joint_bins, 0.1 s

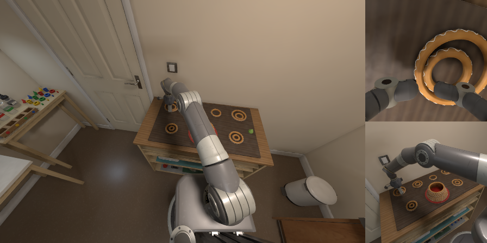R joints -19 72 4 46 -26 64 7, 799 263 59, 15 0 -99, 99 1 15, 18, tips 0 -22 158, 30 124 157, 0 20 160, -30 125 157. Torso joints 860. Base. Camera 15 157 871, 61 0 -79, 0 -100 0

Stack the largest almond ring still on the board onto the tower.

128 128 128 128 128 128 128 30 128 128 128 128 128 128 128 128 128 128 128 128 128 128 128 128
